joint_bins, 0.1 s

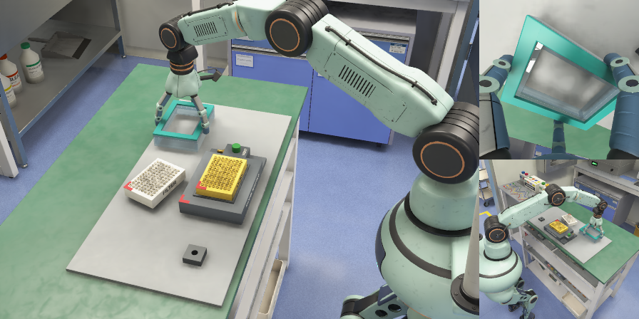R joints 21 54 54 3 64 -113, 609 -237 50, 1 0 -100, -2 100 0, 132, tips 0 -72 148, 65 36 148, -65 36 148. Torso joints 273. Base. Camera 137 881 901, 21 -74 -64, -96 -27 -1

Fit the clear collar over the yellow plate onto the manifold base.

128 127 127 128 130 128 210 128 128 128 128 128 128 128 128 128 128 128 128 128
